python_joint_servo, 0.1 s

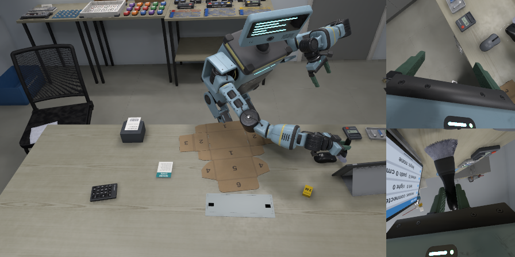R joints 104 15 -61 46 -64 51 -64, 750 -28 126, 32 86 -40, -94 35 0, 24. L joints 152 34 -90 125 -86 108 -87, 441 168 277, 41 30 -86, 16 -95 -26, 110. Torso joints 316. Base. Camera 1174 -1159 1169, -63 41 -66, 59 81 -6
right.servo_j([1.814, 0.264, -1.058, 0.802, -1.113, 0.894, -1.122])
right.gripper.move(0.024)
left.servo_j([2.660, 0.590, -1.566, 2.179, -1.493, 1.880, -1.515])
left.gripper.move(0.110)
torso.move(0.316)
base.move(0.000, 0.000, 0.000)

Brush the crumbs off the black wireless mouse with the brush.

right.servo_j([1.810, 0.380, -1.111, 1.052, -1.151, 0.820, -0.953])
right.gripper.move(0.000)
left.servo_j([2.660, 0.589, -1.567, 2.177, -1.492, 1.881, -1.516])
